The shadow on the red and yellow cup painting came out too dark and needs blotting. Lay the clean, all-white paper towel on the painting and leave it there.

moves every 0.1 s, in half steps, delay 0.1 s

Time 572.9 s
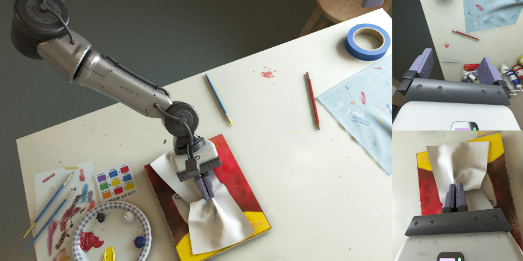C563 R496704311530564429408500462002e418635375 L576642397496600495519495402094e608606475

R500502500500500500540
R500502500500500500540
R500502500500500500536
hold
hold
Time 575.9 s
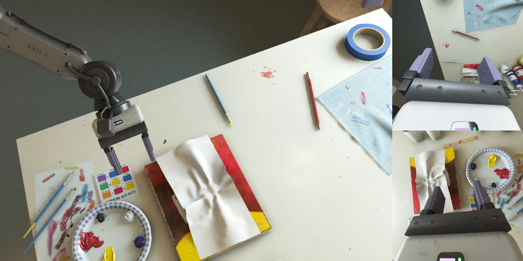C563 R461677318530564429408500462061e379617384 L576642397496600495519495402094e608606475

done
